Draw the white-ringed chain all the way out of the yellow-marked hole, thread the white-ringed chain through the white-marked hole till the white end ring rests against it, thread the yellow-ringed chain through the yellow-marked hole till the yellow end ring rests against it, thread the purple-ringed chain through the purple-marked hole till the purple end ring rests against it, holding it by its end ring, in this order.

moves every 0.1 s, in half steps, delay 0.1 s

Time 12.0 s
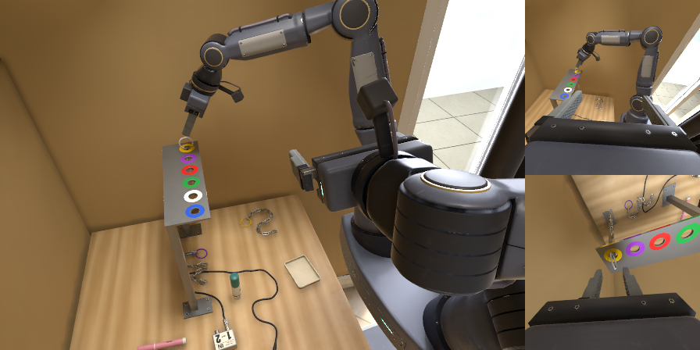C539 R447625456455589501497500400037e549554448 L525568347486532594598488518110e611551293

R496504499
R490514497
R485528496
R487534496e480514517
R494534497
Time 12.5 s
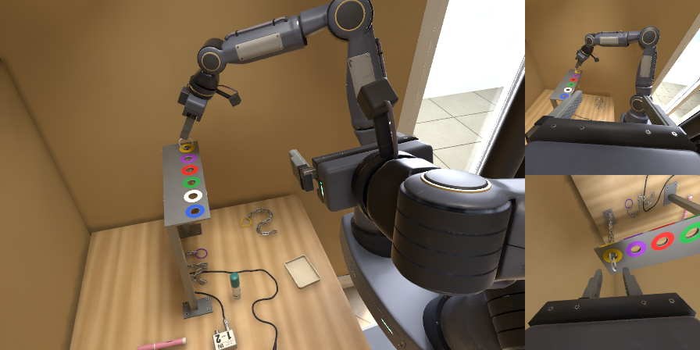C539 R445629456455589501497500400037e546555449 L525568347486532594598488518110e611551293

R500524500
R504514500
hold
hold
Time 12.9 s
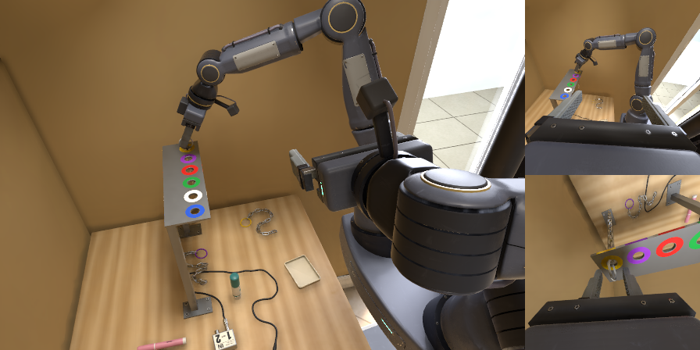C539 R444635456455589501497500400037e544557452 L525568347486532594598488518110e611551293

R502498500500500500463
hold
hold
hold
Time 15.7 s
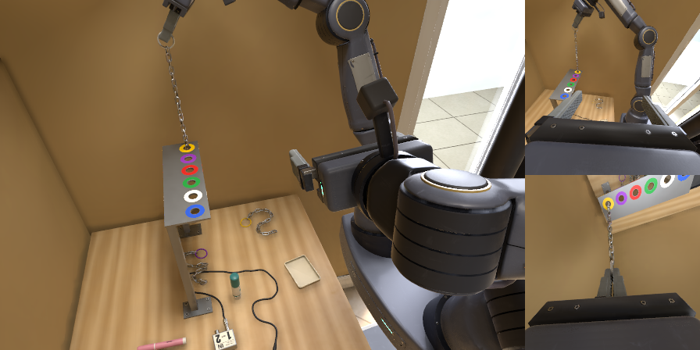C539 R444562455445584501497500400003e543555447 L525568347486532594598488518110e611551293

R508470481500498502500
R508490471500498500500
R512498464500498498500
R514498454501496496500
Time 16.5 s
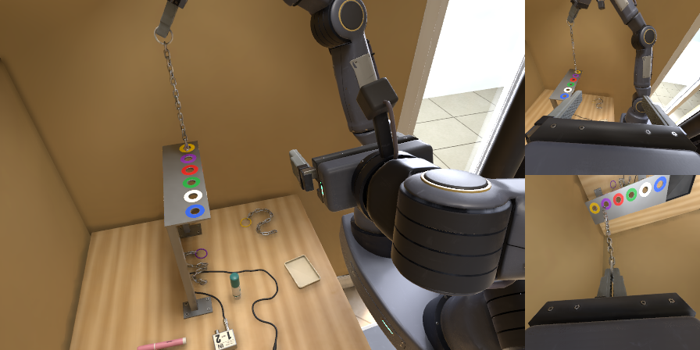C539 R448557438448585500502501400003e541555443 L525568347486532594598488518110e611551293

R521500423499494494500
R521500423499494494500e487502492
R519500427500494496500
R518500435500494496500
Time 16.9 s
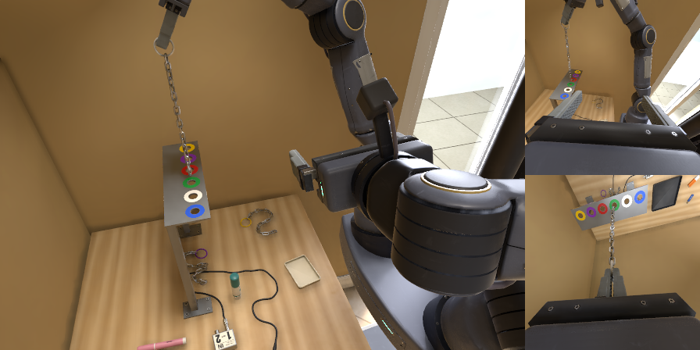C539 R452558421452588497506500400003e539554441 L525568347486532594598488518110e611551293

R517498443500496496500
R514498452500496496500
R511500460
R510500468500498498500
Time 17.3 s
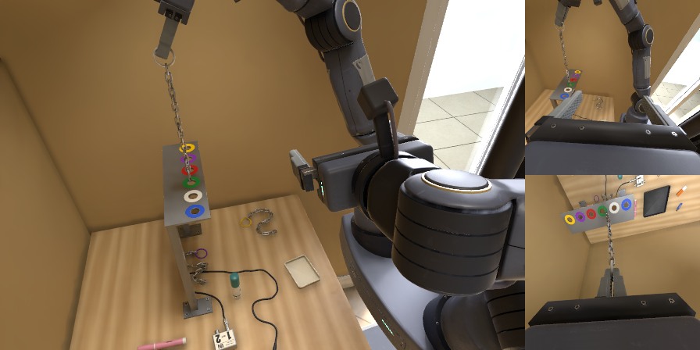C539 R455558409455589496509500400003e537554438 L525568347486532594598488518110e611551293

R509498479500498498500
R506498487
R503498494
hold
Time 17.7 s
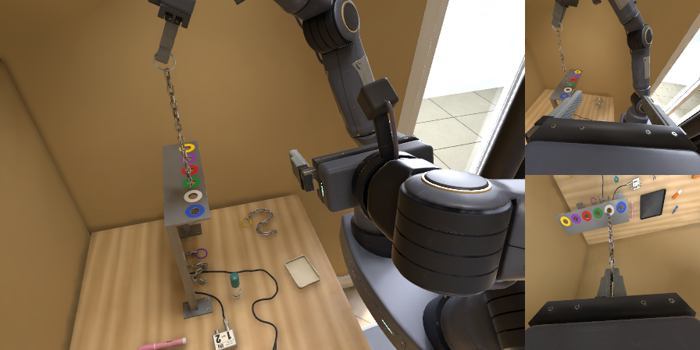C539 R456558405456589495510500401003e536554436 L525568347486532594598488518110e611551293

hold
hold
hold
hold
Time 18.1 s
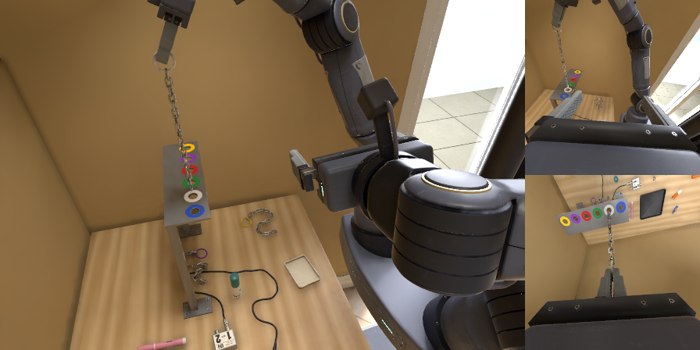C539 R455558404456589495510500401003e535555436 L525568347486532594598488518110e611551293

hold
hold
hold
hold
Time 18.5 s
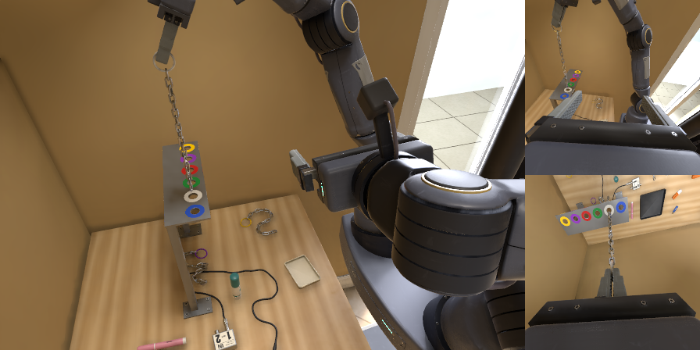C539 R455558404456589495510500401003e535555436 L525568347486532594598488518110e611551293

hold
hold
hold
hold
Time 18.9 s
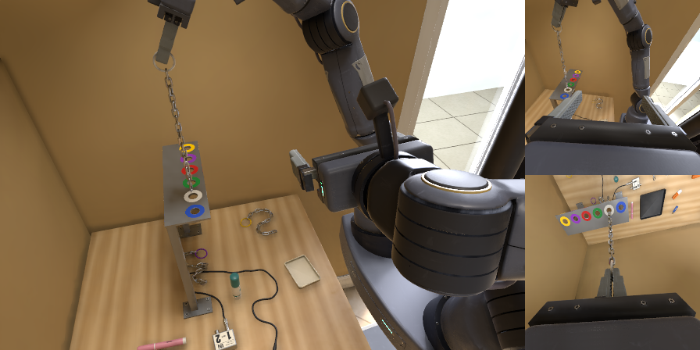C539 R455558404456589495510500401003e535555436 L525568347486532594598488518110e611551293

R504506501
R504516501
R502528502
R502538500
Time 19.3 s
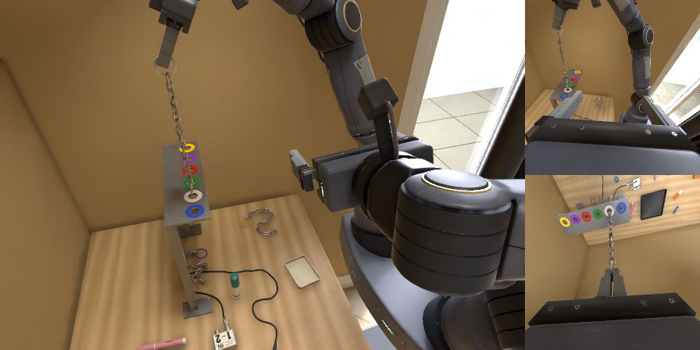C539 R456561405456589496510500401003e537554437 L525568347486532594598488518110e611551293

R504552500
R504564501
R502578502
R502588500
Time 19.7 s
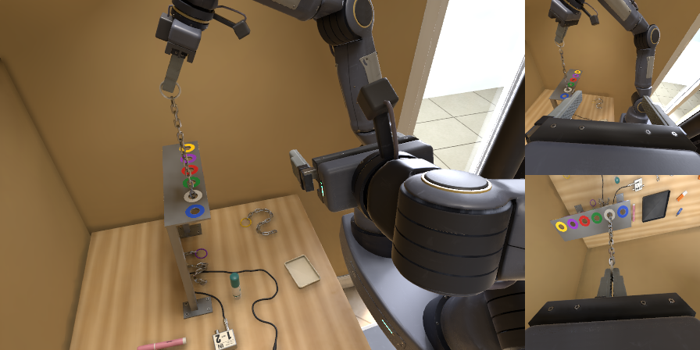C539 R455574405455589496510500400003e543553441 L525568347486532594598488518110e611551293

R504594500
R504594500
R504592501
R502594502
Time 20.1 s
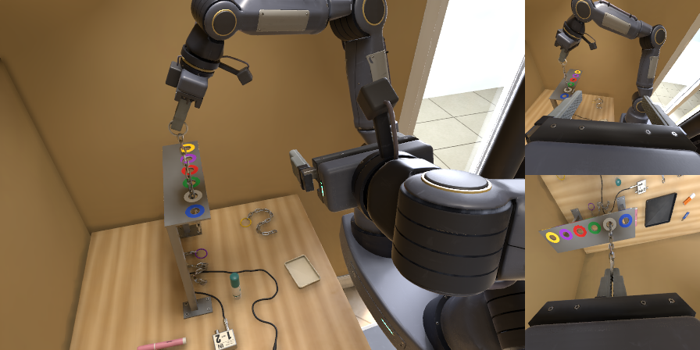C539 R455595404456589496510500400003e550552443 L525568347486532594598488518110e611551293

R502594500
R504594501
R504594501
R504590500
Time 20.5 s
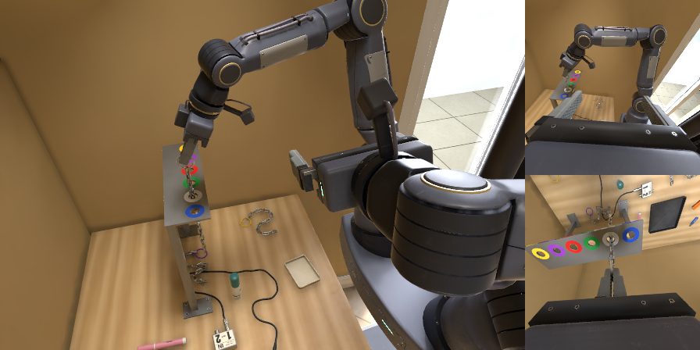C539 R455616405456589496510500401003e550552444 L525568347486532594598488518110e611550293

R504580500
R502564502
R504542500
R504520500
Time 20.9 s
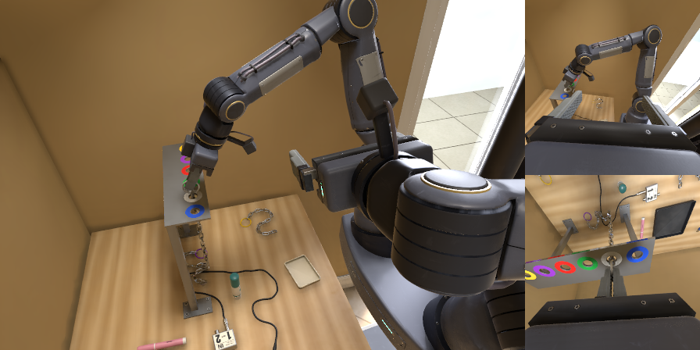C539 R455633405456590495510500401003e546553444 L525568347486532594598488518110e611551293

hold
R502500502
hold
R502498500
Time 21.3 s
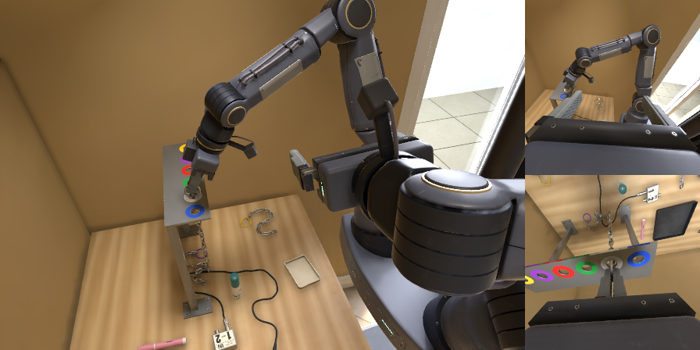C539 R456635405456589495510500401003e545553444 L525568347486532594598488518110e611551293

hold
hold
hold
hold
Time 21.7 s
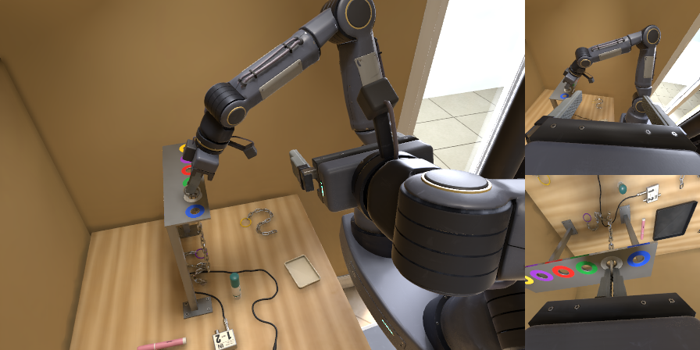C539 R456635405456589495510500401003e545553444 L525568347486532594598488518110e611551293

hold
hold
hold
hold
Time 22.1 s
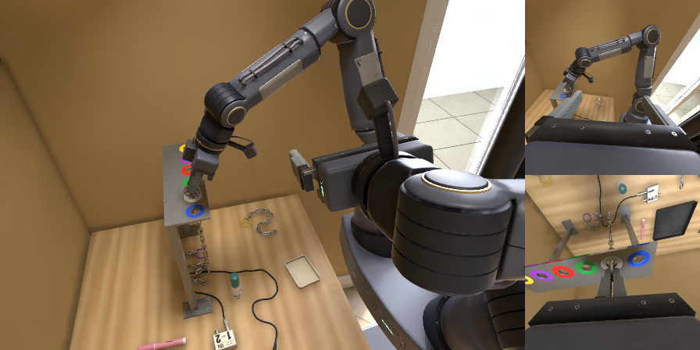C539 R456635405456589495510500401003e545553444 L525568347486532594598488518110e611551293

hold
hold
hold
R502498502500500500519
R504498501
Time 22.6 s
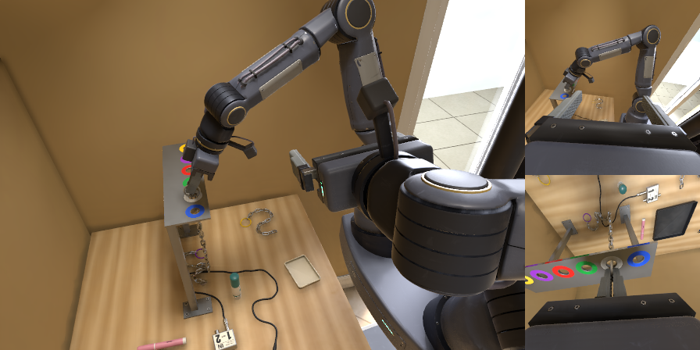C539 R456635405456590495510500401003e545553444 L525568347486532594598488518110e611551293

R504492503
R505484507500502500522
R509472521500508500500
R515468538500514500510
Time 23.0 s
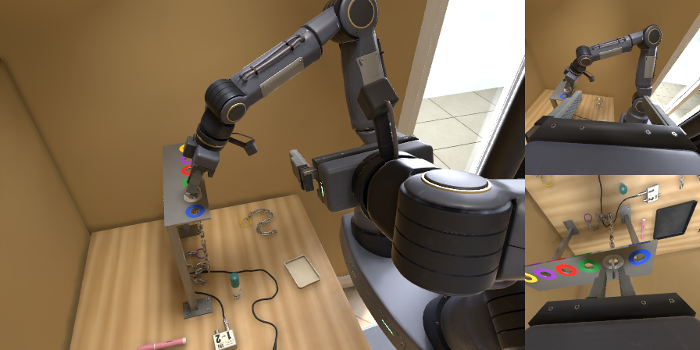C539 R456633406456590496509500400025e546553444 L525568347486532594598488518110e611551293

R524470565500524500500
R533474589500532500508
R540482608500540498500
R543490616500544498507
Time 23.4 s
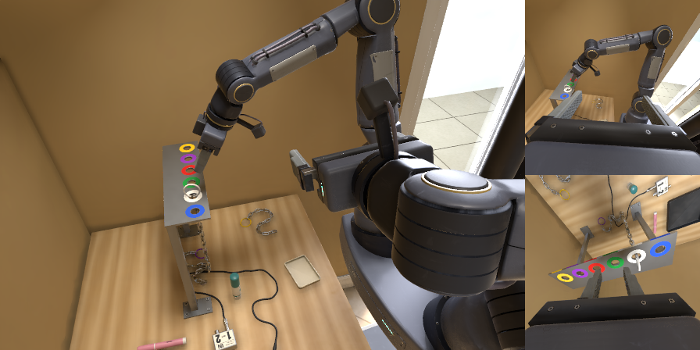C539 R462627422456590505489500401040e556551444 L525568347487532594598488518110e611551293

R540502612500544500500
R539514606502544500503
R533536589502544498500
R527562571500546498500
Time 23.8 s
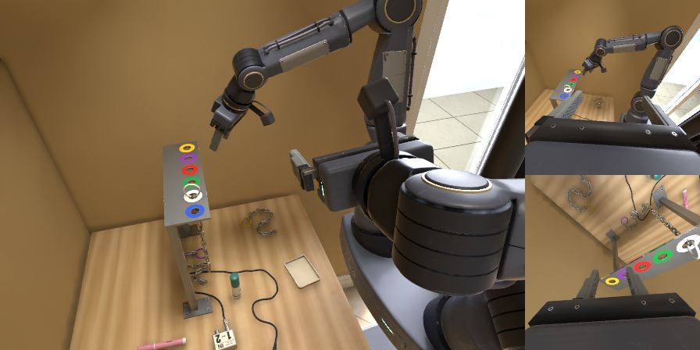C539 R470629445461590519457500410050e567549442 L525568347486532594598488518110e611550293

R521588552500546500500
R517604538500544500500
R516612530500544500500
R515616526500544500500e411530531
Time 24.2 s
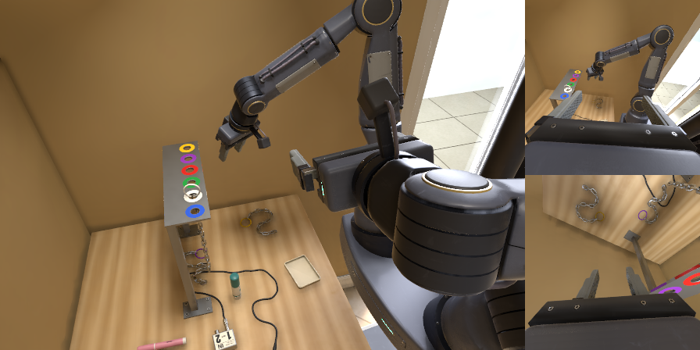C539 R474649456470590530429500430050e558551444 L525568347486532594598488518110e611551293

R513618525500544500500
R513616527498546500500
R515618524498546500500
R515620524500544500500
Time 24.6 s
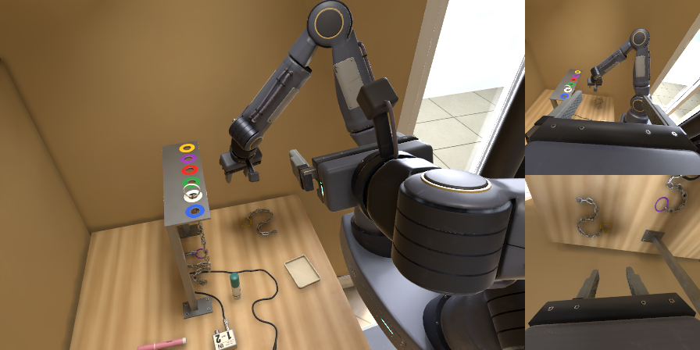C539 R477675462482591538409500457050e538559450 L525568347486532594598488518110e611550293

R515618520500538500500
R512614517500532502500e415580517
R510606513500522502500
R505590507500514500500
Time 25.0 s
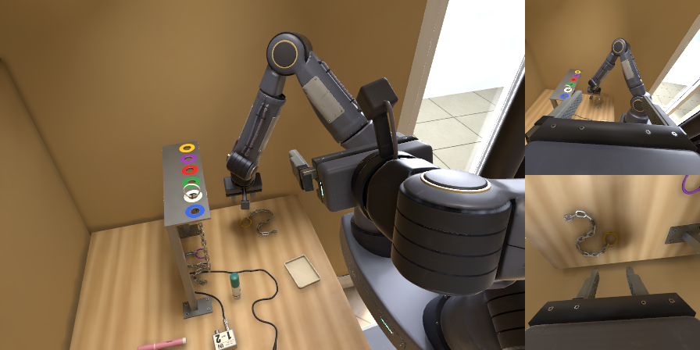C539 R480702466493591541401500483050e516575454 L525568347486532594598488518110e611550293

R504564501
R502536500
R502516500500500502500
R502502500
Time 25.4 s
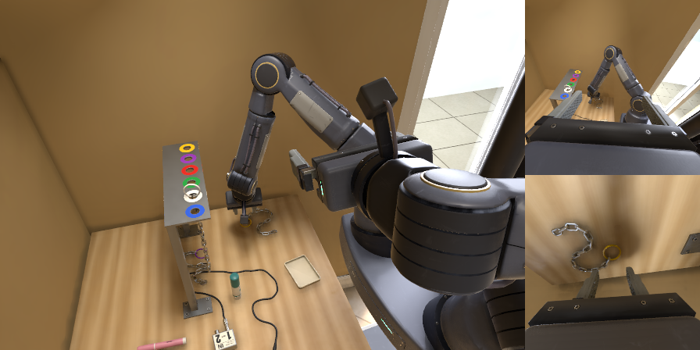C539 R480714467495591542401501487050e507587455 L525568347486532594598488518110e611550293

hold
hold
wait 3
R500498500
hold
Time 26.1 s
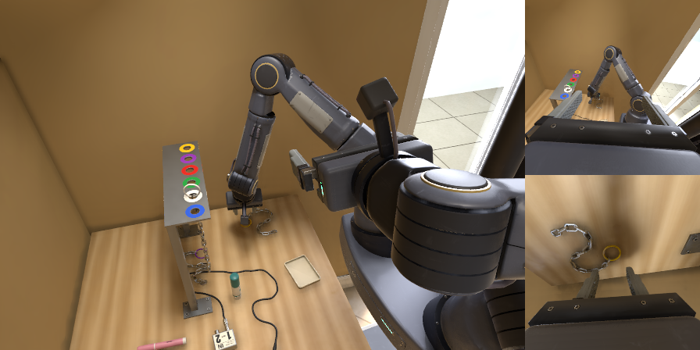C539 R480714467495591542401500487050e507587455 L525568347486532594598488518110e611550293

hold
hold
R502508498
R502522498
R502538498
